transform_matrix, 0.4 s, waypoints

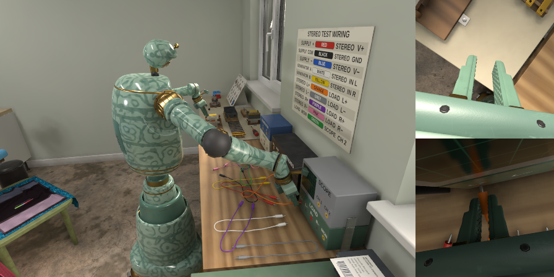R 437 -583 44, 37 -15 -92, -38 -92 0, 10. L 465 316 175, 40 2 -91, 1 -100 -2, 23. Base. Camera -194 -1170 707, 37 84 -41, 90 -43 -7
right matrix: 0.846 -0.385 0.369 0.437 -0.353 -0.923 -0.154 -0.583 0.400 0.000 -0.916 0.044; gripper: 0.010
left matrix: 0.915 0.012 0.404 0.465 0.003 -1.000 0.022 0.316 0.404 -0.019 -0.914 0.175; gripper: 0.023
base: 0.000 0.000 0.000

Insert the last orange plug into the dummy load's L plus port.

right matrix: 0.846 -0.380 0.375 0.454 -0.346 -0.925 -0.156 -0.591 0.406 0.002 -0.914 0.044; gripper: 0.000
left matrix: 0.919 0.012 0.395 0.465 0.006 -1.000 0.018 0.316 0.395 -0.014 -0.918 0.175
base: 0.000 0.000 -0.001
